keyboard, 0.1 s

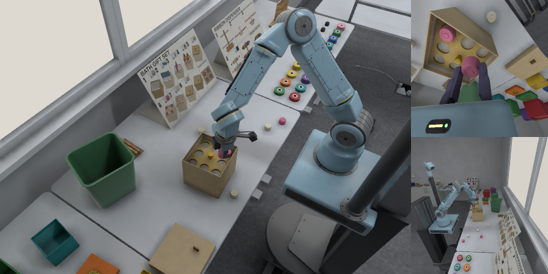R 69 868 662, 0 100 1, 32 1 -95, 30. Base. Camera 1093, 0 76 65, 100 -1 0

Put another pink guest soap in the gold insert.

> a8 f14 s8 x30
